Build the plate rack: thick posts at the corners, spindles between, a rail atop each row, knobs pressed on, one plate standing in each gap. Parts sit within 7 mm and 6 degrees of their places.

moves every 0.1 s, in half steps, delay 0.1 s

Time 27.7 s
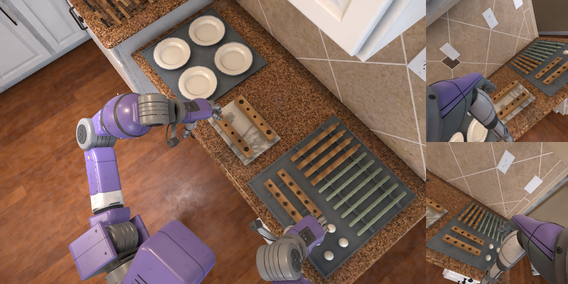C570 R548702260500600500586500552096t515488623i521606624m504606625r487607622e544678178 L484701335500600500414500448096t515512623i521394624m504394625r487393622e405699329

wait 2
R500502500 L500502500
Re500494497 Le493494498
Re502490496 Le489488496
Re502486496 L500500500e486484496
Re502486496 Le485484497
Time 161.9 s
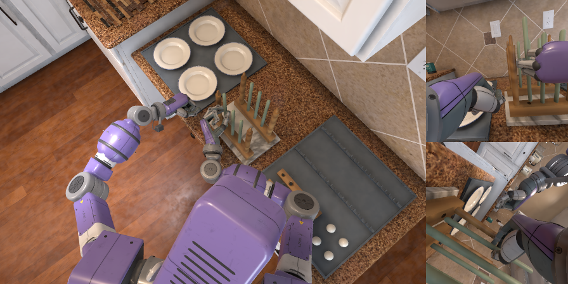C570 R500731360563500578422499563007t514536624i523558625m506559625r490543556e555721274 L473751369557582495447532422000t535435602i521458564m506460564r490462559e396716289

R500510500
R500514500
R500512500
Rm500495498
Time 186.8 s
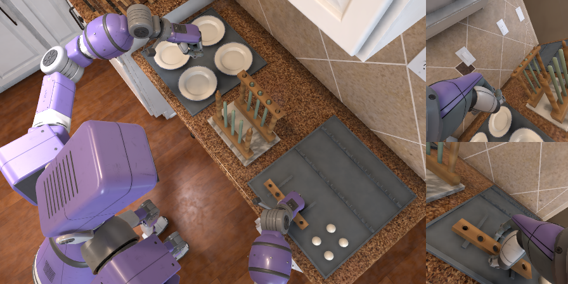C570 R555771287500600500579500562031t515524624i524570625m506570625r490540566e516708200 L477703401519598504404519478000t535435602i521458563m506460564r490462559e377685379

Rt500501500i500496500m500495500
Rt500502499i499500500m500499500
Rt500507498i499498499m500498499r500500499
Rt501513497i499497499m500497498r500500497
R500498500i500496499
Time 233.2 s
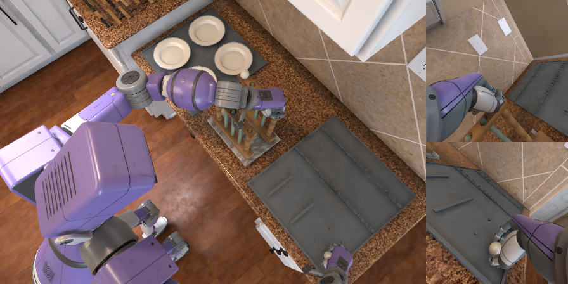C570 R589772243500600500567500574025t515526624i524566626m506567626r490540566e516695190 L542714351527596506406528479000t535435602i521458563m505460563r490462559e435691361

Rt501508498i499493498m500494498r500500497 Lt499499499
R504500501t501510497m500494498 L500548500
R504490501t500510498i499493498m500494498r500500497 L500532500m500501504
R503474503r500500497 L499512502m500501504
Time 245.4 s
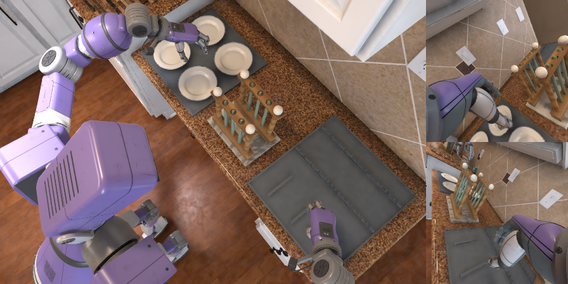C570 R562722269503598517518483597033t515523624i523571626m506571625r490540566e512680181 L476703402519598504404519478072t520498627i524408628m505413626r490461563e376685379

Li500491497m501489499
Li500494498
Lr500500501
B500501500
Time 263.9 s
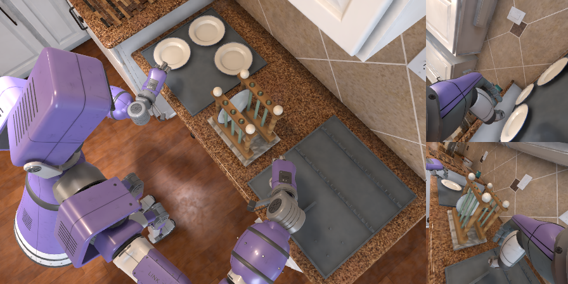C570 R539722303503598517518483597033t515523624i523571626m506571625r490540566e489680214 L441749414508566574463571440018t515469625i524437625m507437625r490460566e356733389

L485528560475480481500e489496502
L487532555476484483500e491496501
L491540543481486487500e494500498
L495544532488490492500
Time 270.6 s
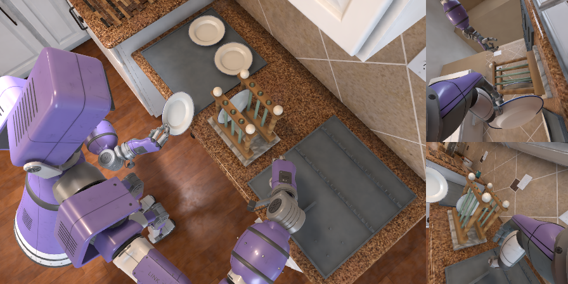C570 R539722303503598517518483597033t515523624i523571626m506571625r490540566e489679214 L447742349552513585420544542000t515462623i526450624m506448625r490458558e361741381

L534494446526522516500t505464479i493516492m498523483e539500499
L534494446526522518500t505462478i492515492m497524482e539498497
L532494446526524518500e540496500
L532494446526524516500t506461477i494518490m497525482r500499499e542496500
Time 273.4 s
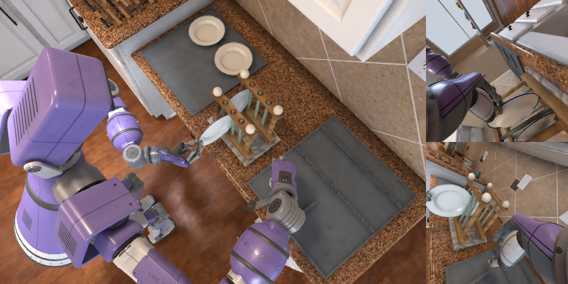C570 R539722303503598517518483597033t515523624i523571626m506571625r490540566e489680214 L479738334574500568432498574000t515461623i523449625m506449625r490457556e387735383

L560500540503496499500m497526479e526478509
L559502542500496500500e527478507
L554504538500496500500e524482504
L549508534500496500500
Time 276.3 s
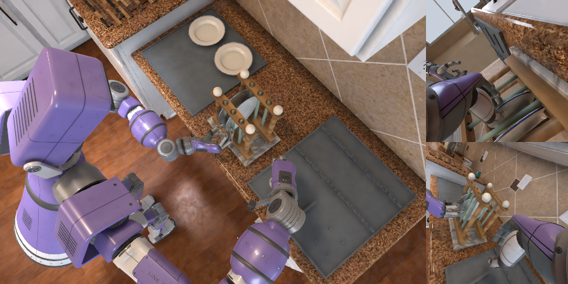C570 R539722303503598517518483597033t515523624i523571626m506571625r490540566e489679214 L501744349562500578422497562013t515467624i524440625m506439625r490460566e399733378

L469498468e497510490
L459496479492496497500t500503500i500497500m500497500e482514496
L451494508483492494500e463516508
L443492535476488489500t500502500e448512520
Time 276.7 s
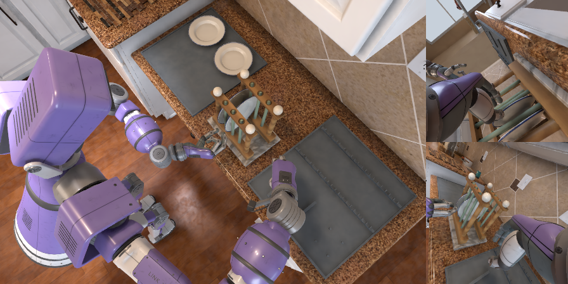C570 R539722303503598517518483597033t515523624i523571626m506571625r490540566e489680214 L494744345561502579421500561015t515468624i524438625m506438625r490460566e397735376

L439490553471486487500e437510527
L441490560467486486500e435506528
L441490560467484484500e434502525
L440488561469484485500e434498525
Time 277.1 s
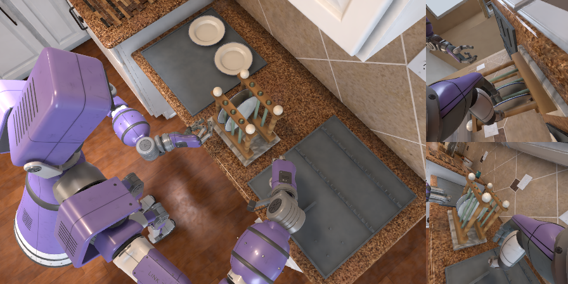C570 R539722303503598517518483597033t515523624i523571626m506571625r490540566e489680214 L481742356554515583416520551018t515470624i524437625m506436625r490460566e384737382

L437488563469484487500e432496525
L440490561469484487500e433492523
L440488561467484486500e431486522
L446492563467484484500e435482522
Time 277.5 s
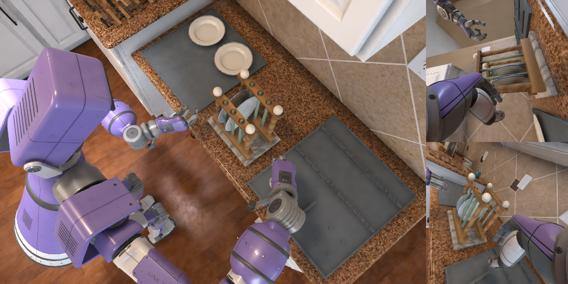C570 R539722303503598517518482597033t515523624i523571626m506571625r490540566e489680214 L468740369546530583414539534018t515470624i524437625m506436625r490460566e370736387

L456496563469484485500
L477500564469484487500
L504506565467484486500
L528516565467484486500
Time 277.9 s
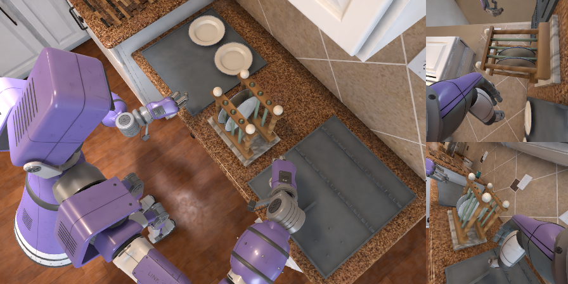C570 R539722303503598517518482597033t515523624i523571626m506571625r490540566e489680214 L460740382541545579417554513018t515470624i524437625m506436625r490460566e358732391

L544520567467484486500e522498504
L552522567469484487500e533498503
L554522568469486487500e534502499
L552524567467486486500e535504498
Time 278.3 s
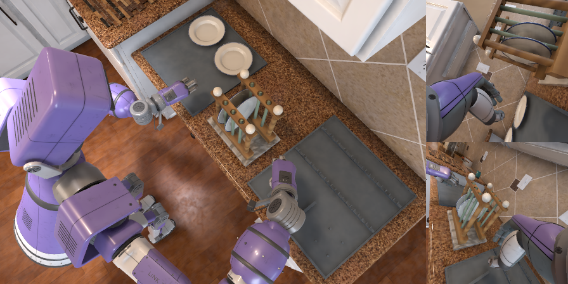C570 R539722303503598517518483597033t515523624i523571626m506571625r490540566e489679214 L469745397538559571422562489018t515470624i524437625m506436625r490460566e362731392

L551524567467486486500e537502496
L552522567467484486500e542500496
L554524568467484486500e545500493
L554524570467486484500e549500494
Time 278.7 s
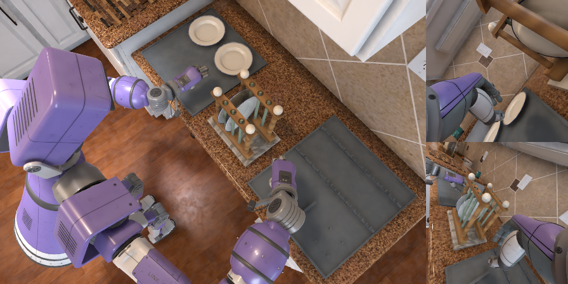C570 R539722303503598517518483597033t515523624i523571626m506571625r490540566e489679214 L480751410537572559431564465018t515470624i524437625m506436625r490460566e370732391

L554524570467486484500e551496493
L548530562471486487500
L540536550478490490500
L526544535485494495500
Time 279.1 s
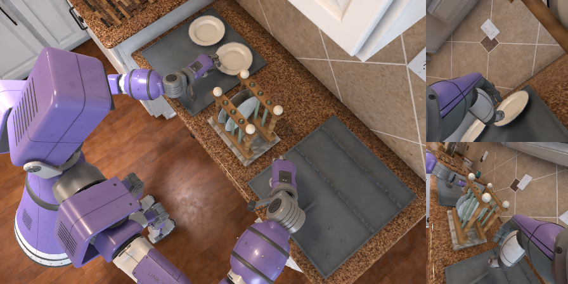C570 R539722303503598517518483597033t515523624i523571626m506571625r490540566e489679214 L491757424539580546442560445018t515470624i524437625m506436625r490460566e380731389

L513542517
L505530504
L503514499
hold
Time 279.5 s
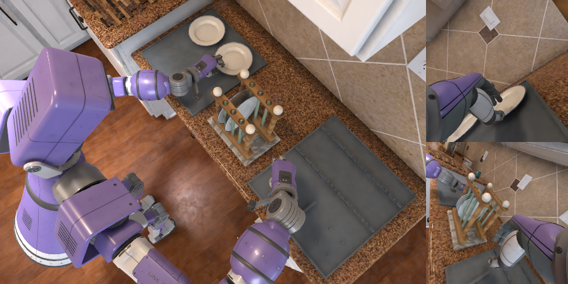C570 R539722303503598517518483597033t515523624i523571626m506571625r490540566e489679214 L494764427540581543444558441018t515470624i524437625m506436625r490460566e385732386

L500500500
hold
L499504502
L501510503
L502518505
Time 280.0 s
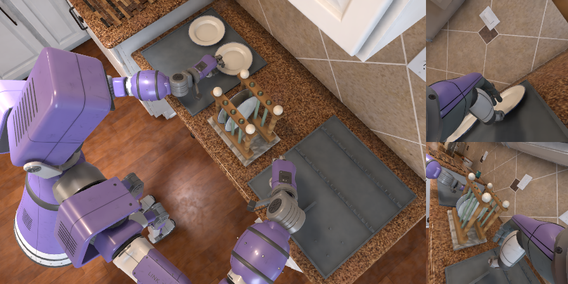C570 R539722303503598517518483597033t515523624i523571626m506571625r490540566e489679214 L494765427540581543444559441018t515470624i524437625m506436625r490460566e386732386

L505526510501498498500
L509526512
L514520514
L514510515
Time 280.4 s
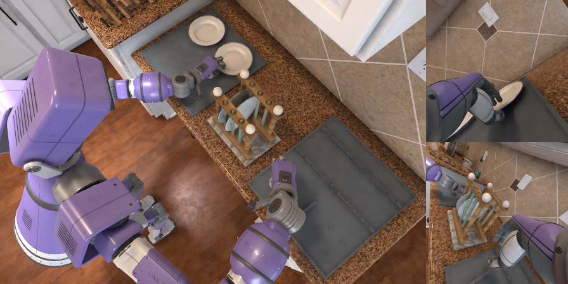C570 R539722303503598517518483597033t515523624i523571626m506571625r490540566e489679214 L495770429540581543445559441018t515470624i524437625m506436625r490460566e388733384

L511506512
L506502508
hold
hold
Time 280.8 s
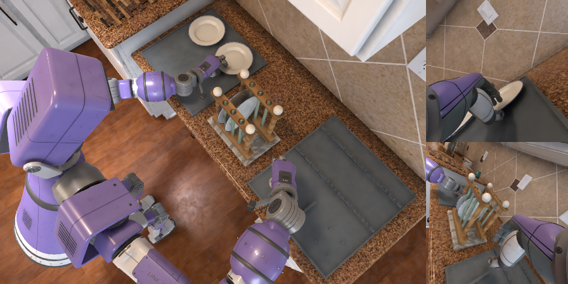C570 R539722303503598517518483597033t515523624i523571626m506571625r490540566e489679214 L497771432540581543445559441017t515469624i524437625m506436625r490460566e391732383

Lt500502500i500502500m500502500
Li500505500m500504500
Lm500504500
Lt500502501i500505500m500504500
Li500505500m500504500
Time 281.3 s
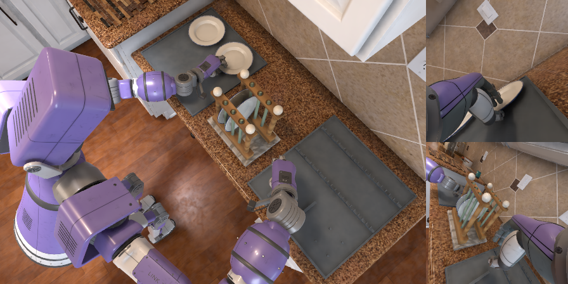C570 R539722303503598517518483597033t515523624i523571626m506571625r490540566e489679214 L497771432540581543445559441013t515469624i524441625m506440625r490460566e391732383

Li500505500m500504500
Li500505500m500504500
Li500505500m500504500
Li500500499m500504500
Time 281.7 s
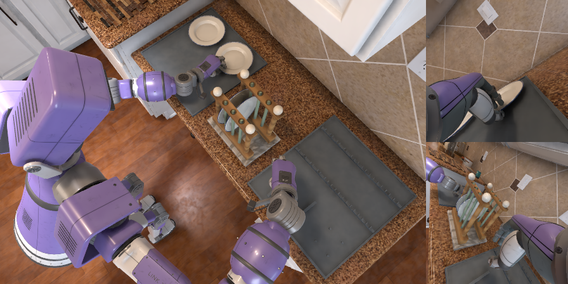C570 R539722303503598517518483597033t515523624i523571626m506571625r490540566e489679214 L497771432540581543445559441009t515469624i524446626m506445625r490460566e391732383

Lt500499500i499502499m501500500
L500502500t501491498i499505498m500502498r500500499
L501494503m500503498
L505480504i499506498r500499498e499488515
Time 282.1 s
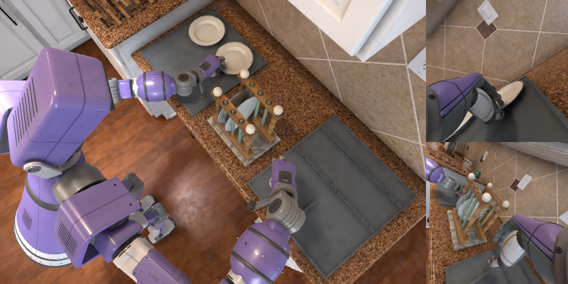C570 R539722303503598517518483597033t515523624i523571626m506571625r490540566e489679214 L497771432540581543445559441006t515468624i524447626m507446625r490460565e391732383

L508464507t501491498i498506498m499504499
L507454509t501490497i498506498r500499498
L507450509t501489497i498506498m500504499
L507448509t501489497i498507498
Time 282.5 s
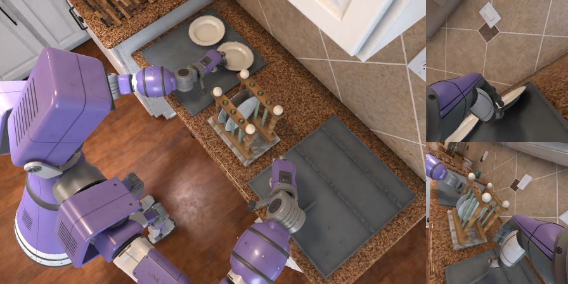C570 R539722303503598517518483597033t515523624i523571626m506571625r490540566e489680214 L499763433540581543445559441002t515466624i524449625m506448624r490459563e391730386

L509442510t501489497i498508497m500505498r500500499
L507436509t501488496i498509496m499506497
L504436506502502501500t501487496i498510496m499506497e500472523
L496436499504504501500t502486496m499507497r500500499
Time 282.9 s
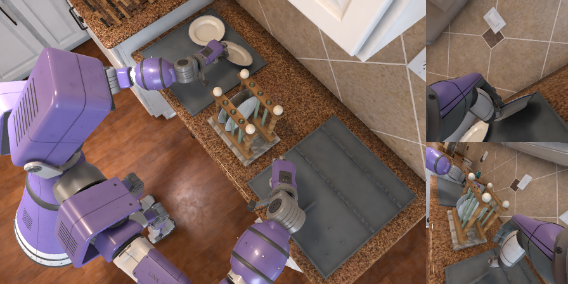C570 R539722303503598517518483597033t515523624i523571626m506571625r490540566e489680214 L500750435540581543445559441000t515464623i524451625m506449625r490459562e392726390

L476450479511506504500t502485495m500507496
L450470457519510507500t502484494i496510496m500509495
L429486437527514507500e420516516
L416492426531516509500t502482493i496511495m498510494r500500499e408514514
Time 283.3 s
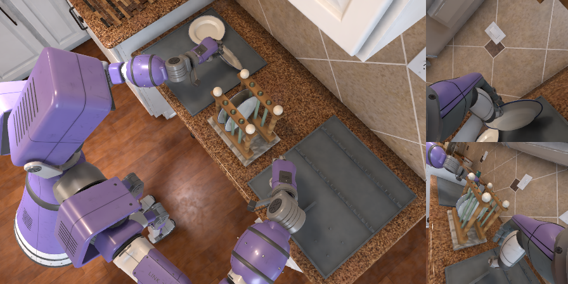C570 R539722303503598517518483597033t515523624i523571626m506571625r490540566e489680214 L494741429540577549440563450000t515463623i524450625m508448625r490459561e386724394

L413498422531516509500e406512509
L411500422533518509500t503480493i497513495m498511494e409508504
L413500422533518509500e413502501
L412500420533518509500t504479492i497514494m499512493e415496500
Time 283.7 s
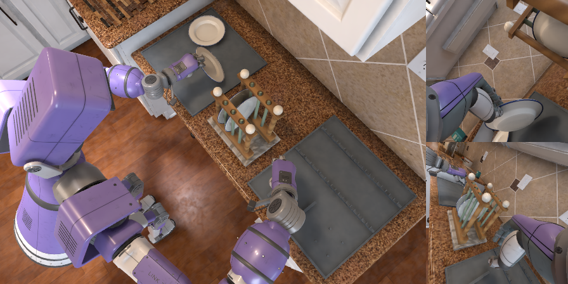C570 R539722303503598517518482597033t515523624i523571626m506571625r490540566e489680214 L475740414542567561431567474000t514463623i523451625m507448625r490459560e366726396

L417500417533518509500t504477491m497513492e425496497
L424502416533516509500t504476490m496514492r500499499e435498492
L433504406533516509500t504475489i494511495m496515491e448504484
L446506400533518509500t505474488m497516490e465512479
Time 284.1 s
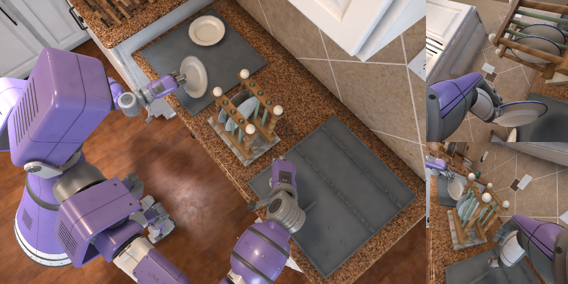C570 R539722303503598517518482597033t515523624i523571626m506571625r490540566e489680214 L458740396546555570425566498000t514463624i526453625m507448626r490458560e350725396

L455510395533518509500t507473487i493512494e477522475
L458512390533518509500e485528471
L463512389533516509500t507471487i493513493m498517489r500500499e491532465
L467510389533518509500t507471486i494515492m497518488e496536463
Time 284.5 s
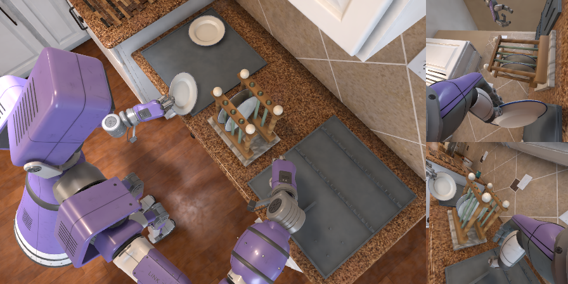C570 R539722303503598517518483597033t515523624i523571626m506571625r490540566e489680214 L449741374552542575421558522000t514463623i524452625m507448626r490458559e344729391

L480508395533518509500t507470486i494517492e506536464
L495506401533518509500t508469485i494518491e521538465
L517502411533518508500e538538465
L535500415533518509500t508468483i494519490m498519487r500500499e553538466
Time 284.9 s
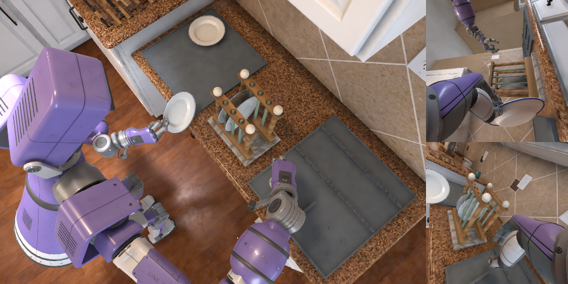C570 R539722303503598517518483597033t515523624i523571626m506571625r490540566e489680214 L446742353559528576422544544000t514463623i523451625m507448625r490458559e346737383

L545496421533518509500t508467483e563534467
L548494424531518509500t508466482i493520490m498520487e565528468
L551494423533518509500t508465481i493520489m498520486e569524467
L551494423533518509500e571518468
